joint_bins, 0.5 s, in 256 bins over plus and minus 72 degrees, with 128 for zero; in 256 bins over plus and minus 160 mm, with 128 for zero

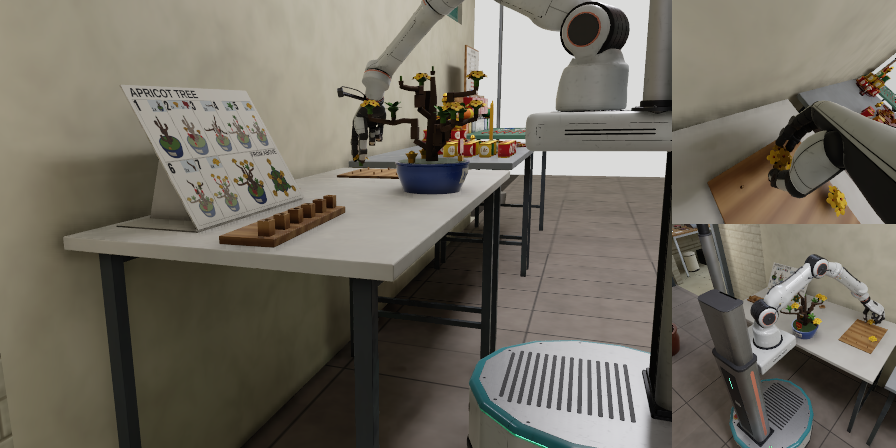R joints 22 54 75 -56 31 71, 762 -348 800, 5 3 -100, 49 -87 0, 44, tips 22 33 176, 34 97 178, 9 98 178, -14 58 85, -30 57 76. Torso joints 526. Base. Camera 70 1471 945, 39 -90 -19, -92 -39 -2

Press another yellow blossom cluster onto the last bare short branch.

121 101 154 125 132 131 54 128 128 128 128 128 128 128 128 128 127 129 126 128 129 127 128 128 128 128
